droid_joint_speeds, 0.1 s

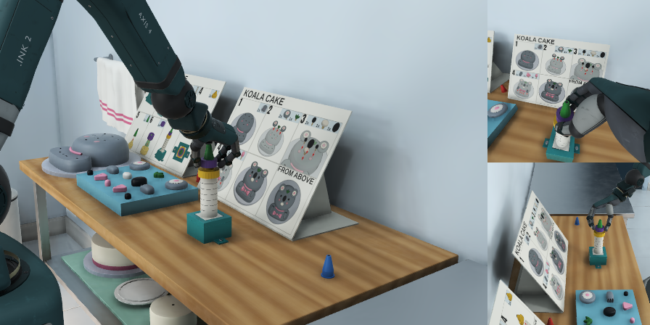R joints -19 22 117 -9 49, 608 228 968, 19 55 -81, 95 -31 1, 33, tips 14 21 125, 21 68 126, 5 69 125. Torso joints 587. Base. Camera -116 -687 1285, 64 72 -27, 75 -66 1

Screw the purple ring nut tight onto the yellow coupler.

[-0.06, 0.14, -0.62, 0.99, -1.72, 0.59, 0.000, 0.000, 0.000, 0.000, 0.000, 0.000, 0.000, 0.000, 0.000, 0.000, 0.000, 0.000, 0.00]
